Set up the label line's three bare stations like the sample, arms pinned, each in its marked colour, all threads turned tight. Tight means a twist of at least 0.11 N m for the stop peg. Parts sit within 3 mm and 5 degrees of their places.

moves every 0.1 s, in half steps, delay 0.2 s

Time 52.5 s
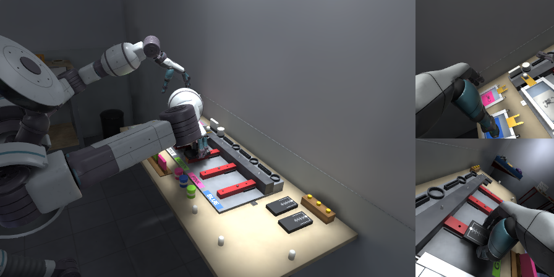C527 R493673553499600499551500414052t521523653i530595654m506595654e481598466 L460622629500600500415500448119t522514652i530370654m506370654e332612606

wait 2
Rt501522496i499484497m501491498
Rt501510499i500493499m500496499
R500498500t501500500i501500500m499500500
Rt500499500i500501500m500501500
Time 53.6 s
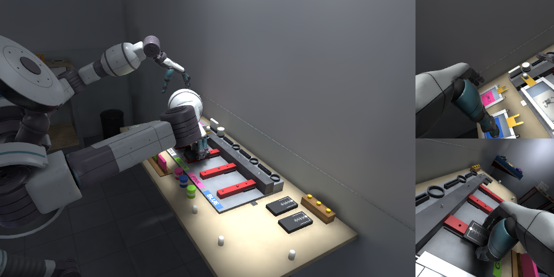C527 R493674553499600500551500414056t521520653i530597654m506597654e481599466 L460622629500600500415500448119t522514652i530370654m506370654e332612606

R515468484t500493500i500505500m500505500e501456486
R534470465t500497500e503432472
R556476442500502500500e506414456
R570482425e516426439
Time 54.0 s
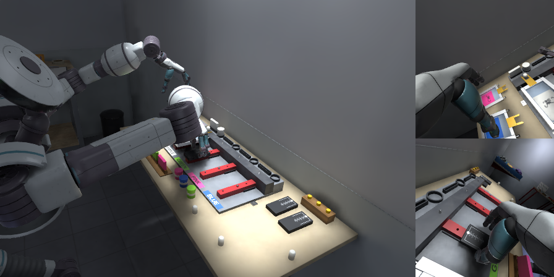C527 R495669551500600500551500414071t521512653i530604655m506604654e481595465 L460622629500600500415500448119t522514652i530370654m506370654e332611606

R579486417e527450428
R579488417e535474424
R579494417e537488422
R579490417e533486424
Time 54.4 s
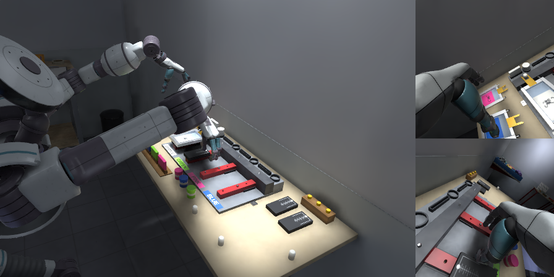C527 R509665536499600500550500413071t521512653i530604655m506604654e484581454 L460622629500600500415500448119t522514652i530370654m506370654e332611606

R577494415498502499500e530492425
R577494418e526494429
R577494418e523494427
R579494417e522496429
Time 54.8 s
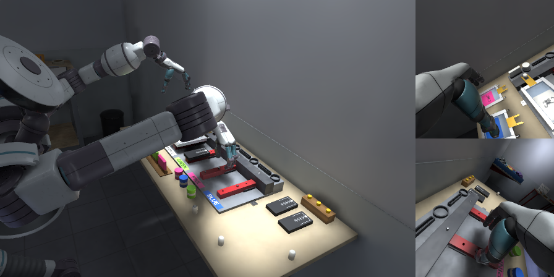C527 R524664519500600500549500413071t521512653i530604655m506604654e491578438 L460622629500600500415500448119t522514652i530370654m506370654e332612606

R577496415500502500500e519496426
R579498417e517500432
R577498418e515504434
R577498418e518516431
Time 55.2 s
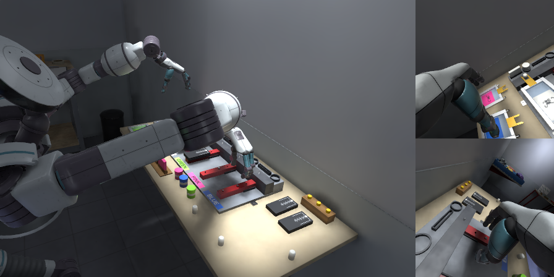C527 R540663502499600500549500413071t521512653i530604655m506604654e496578423 L460622629500600500415500448119t522514652i530370654m506370654e332612606

R577500418e515516431
R579504417e512514438
R579504417501502498500e508508443
R577506418e507510448
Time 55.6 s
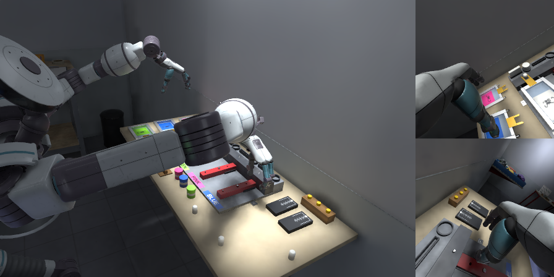C527 R556663486499600500549500413071t521512653i530604655m506604654e499580410 L460622629500600500415500448119t522514652i530370654m506370654e332612606

R576512417e506512452
R576518417e507518455
R572528422e506520462
R567536428
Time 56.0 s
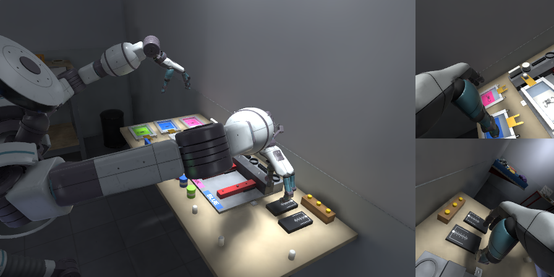C527 R570664471499600500548501412071t521512653i530604655m506604654e501582399 L460622629500600500415500448119t522514652i530370654m506370654e332611606

R549546449
R527546471
R510532490
hold
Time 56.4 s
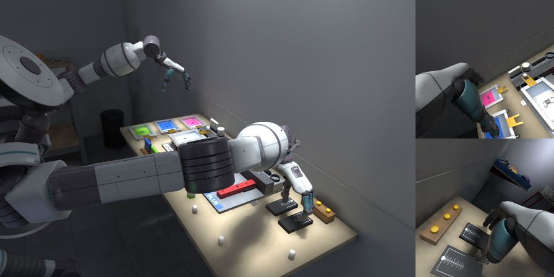C527 R584672456499600500548501412071t521512653i530604655m506604654e502587392 L460622629500600500415500448119t522514652i530370654m506370654e332612606

hold
hold
hold
hold
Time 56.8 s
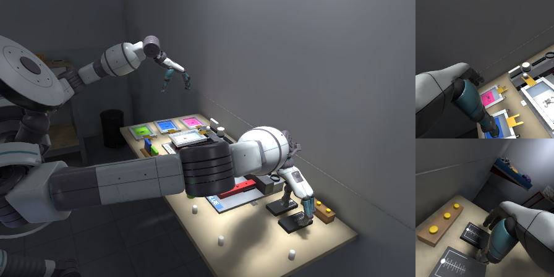C527 R584675455500600500548500412071t521512653i530604655m506604654e503590392 L460622629500600500415500448119t522514652i530370654m506370654e332612606

R508510493500502500500
R513520487
R514528485
R510528490
R505526496e507528498
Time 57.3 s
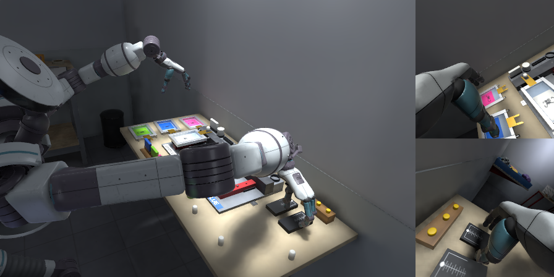C527 R585677454500600500547500412071t521512653i530604655m506604654e503591392 L460622629500600500415500448119t522514652i530370654m506370654e332612606

R500524500e507528498
Re504516498
R500506500
R500500500
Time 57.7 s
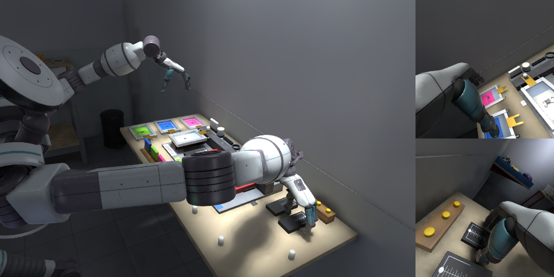C527 R587682453499600500547500412071t521512653i530604655m506604654e504596391 L460622629500600500415500448119t522514652i530370654m506370654e332611606

hold
hold
Rt500505500i500496500m500497500
Rt500506500i500495500m500495500
Ri500495500
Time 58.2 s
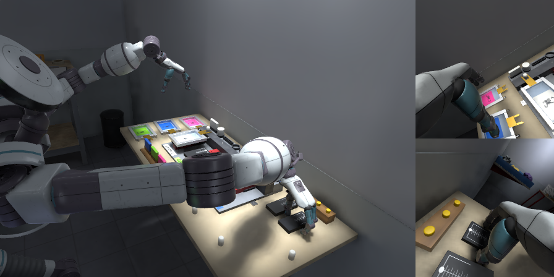C527 R587683453500600500547500412071t521512653i530604655m506604654e504596391 L460622629500600500415500448119t522514652i530370654m506370654e332611606

Rt500504500i500495500m500495500
Rt500504500i500495500m500495500
Ri500495500m500495500
Rt500499500i500499500m500495500
